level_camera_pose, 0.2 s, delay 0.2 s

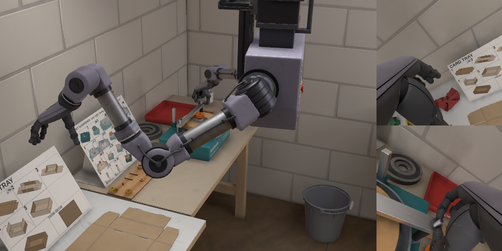R 57 1036 2445, 0 100 0, -81 0 59, 6, tips 16 30 108, 22 59 109, 5 45 64, -12 42 58, -28 40 52. L -392 675 1335, 0 100 0, 97 0 -24, 96, tips 15 12 123, 26 -105 124, 5 -106 125, -16 -106 122, -40 -102 103. Base. Camera 1202, -1 43 90, 100 1 0
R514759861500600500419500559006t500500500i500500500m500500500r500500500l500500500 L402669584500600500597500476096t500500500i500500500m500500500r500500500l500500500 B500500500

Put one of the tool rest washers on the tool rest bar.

R514759861500600500419500559005
